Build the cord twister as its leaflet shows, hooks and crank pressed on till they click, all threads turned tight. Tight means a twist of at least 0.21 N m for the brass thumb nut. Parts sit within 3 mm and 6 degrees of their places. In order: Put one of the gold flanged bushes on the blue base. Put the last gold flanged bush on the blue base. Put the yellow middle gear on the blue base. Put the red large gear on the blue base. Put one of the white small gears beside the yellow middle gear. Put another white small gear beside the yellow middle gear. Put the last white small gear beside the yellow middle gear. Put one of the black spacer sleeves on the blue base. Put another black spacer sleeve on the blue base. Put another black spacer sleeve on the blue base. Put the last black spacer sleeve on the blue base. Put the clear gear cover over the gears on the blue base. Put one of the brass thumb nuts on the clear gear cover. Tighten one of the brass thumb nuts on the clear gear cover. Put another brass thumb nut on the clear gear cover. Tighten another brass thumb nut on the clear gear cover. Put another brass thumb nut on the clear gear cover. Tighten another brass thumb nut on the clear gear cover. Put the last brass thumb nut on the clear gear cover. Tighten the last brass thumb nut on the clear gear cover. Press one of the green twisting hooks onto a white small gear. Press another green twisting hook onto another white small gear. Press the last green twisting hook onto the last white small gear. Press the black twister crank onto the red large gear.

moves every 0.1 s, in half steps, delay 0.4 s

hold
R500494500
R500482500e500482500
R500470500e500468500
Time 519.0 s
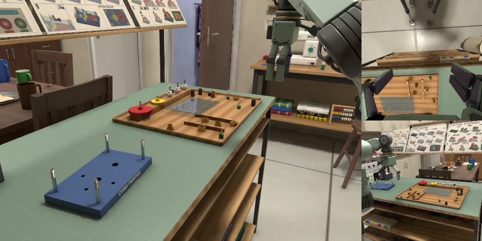C521 R569544448500600500448500415120e567511362

R500470500e500466500
R500480500e500478500
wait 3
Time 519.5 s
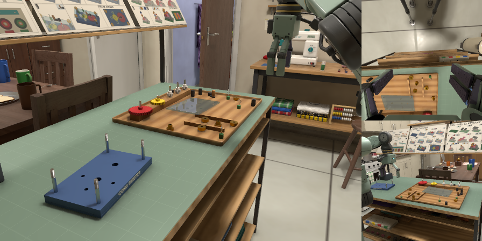C521 R569538448500600500448500415120e568506362

hold
hold
Re480518507
Re461536515
Re458540518
hold
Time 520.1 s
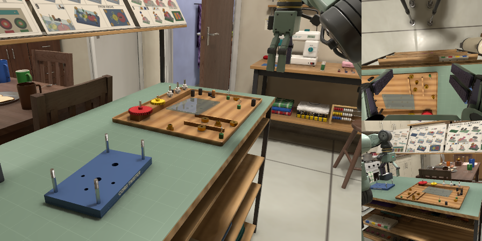C521 R569538448500600500448500415120e567505362

hold
hold
B505501501
B516502503
B531503506
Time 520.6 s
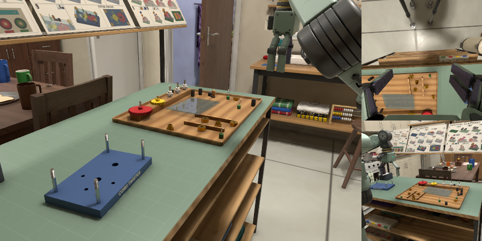C521 R569538448500600500448500415120e561511365

B544505508
B553507510
B559508511
B559507511
B557507510
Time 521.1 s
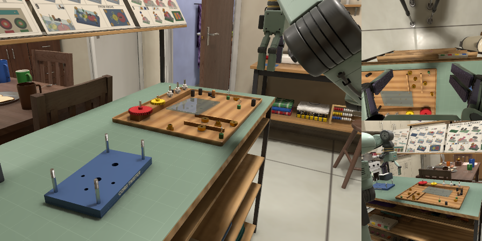C521 R555537452500600500449500414120e551511368

B550506509
B539505507
B525503505
B511501502
hold
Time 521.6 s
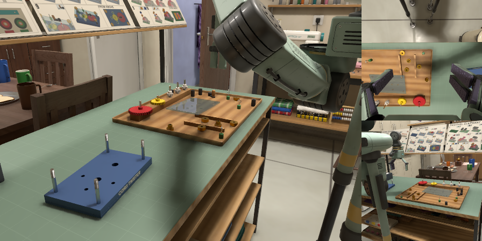C521 R527538459500600500452500412120e523511376

hold
hold
hold
hold
hold
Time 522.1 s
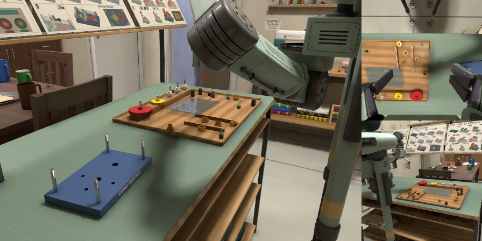C521 R521537460500600500453500412120e517511377

R487520507501482506460
R472540516501464511460
R464550520503454515460
R459556521504448518460
R459558521504446518460e502486507
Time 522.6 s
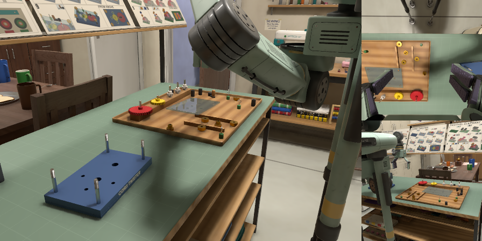C521 R520539461498600500458500409120e518511377

R457558523504444518460e483500519
R457560523501444518460e462514534
R457560523497446518460e460504545
R459560524494446518460e455506556
R459558524494444518500e458502561
